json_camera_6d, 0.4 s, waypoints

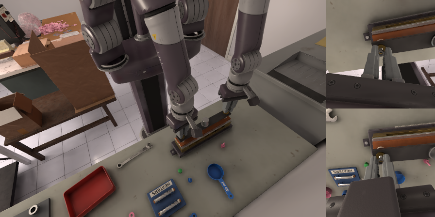R 71 92 555, 9 65 76, 83 -47 30, 12. L 270 -1 612, 10 64 76, -99 16 -1, 12. Base. Camera 1436, -9 -65 -76
{"right": {"position": [0.071, 0.092, 0.555], "rotation": [-0.548, -0.605, 0.577, 0.832, -0.466, 0.301], "gripper": 0.012}, "left": {"position": [0.270, -0.001, 0.612], "rotation": [0.124, 0.755, -0.644, -0.988, 0.156, -0.007], "gripper": 0.012}, "base": [0.000, 0.000, 0.000]}

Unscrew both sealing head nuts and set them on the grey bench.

{"right": {"position": [0.055, 0.101, 0.538], "rotation": [-0.175, -0.740, 0.649, 0.981, -0.191, 0.048], "gripper": 0.000}, "left": {"position": [0.279, 0.009, 0.590], "rotation": [-0.173, 0.766, -0.619, -0.980, -0.072, 0.185], "gripper": 0.000}, "base": [0.000, 0.000, 0.000]}
